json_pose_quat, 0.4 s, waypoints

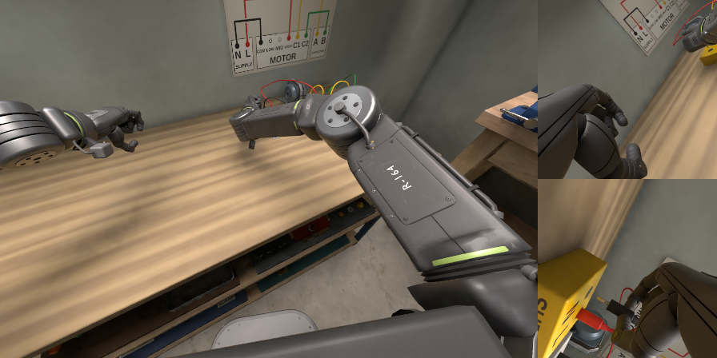R 757 -86 81, 56 -78 -27, 81 58 0, 0, tips 16 30 90, 15 47 92, 6 37 52, -8 36 47, -18 35 43. L 531 239 165, 38 -10 -92, -89 24 -39, 14, tips 14 -21 90, 15 -58 92, 5 -37 63, -8 -33 55, -18 -33 50. Base. Head -8 50. Camera 130 -9 450, 63 -9 -77, -14 -99 0
{"right": {"position": [0.757, -0.086, 0.081], "rotation": [0.537, 0.364, 0.709, -0.276], "gripper": 0.000, "thumb": [0.016, 0.030, 0.090], "index": [0.015, 0.047, 0.092], "middle": [0.006, 0.037, 0.052], "ring": [-0.008, 0.036, 0.047], "little": [-0.018, 0.035, 0.043]}, "left": {"position": [0.531, 0.239, 0.165], "rotation": [0.122, -0.597, 0.777, -0.158], "gripper": 0.014, "thumb": [0.014, -0.021, 0.090], "index": [0.015, -0.058, 0.092], "middle": [0.005, -0.037, 0.063], "ring": [-0.008, -0.033, 0.055], "little": [-0.018, -0.033, 0.050]}, "base": [0.000, 0.000, 0.000], "head": [-0.138, 0.872]}

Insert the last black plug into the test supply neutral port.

{"right": {"position": [0.756, -0.085, 0.071], "rotation": [0.532, 0.362, 0.713, -0.279], "thumb": [0.019, 0.054, 0.071], "index": [0.021, 0.023, 0.071], "middle": [0.006, 0.038, 0.052], "ring": [-0.009, 0.036, 0.047]}, "left": {"little": [-0.018, -0.033, 0.049]}}
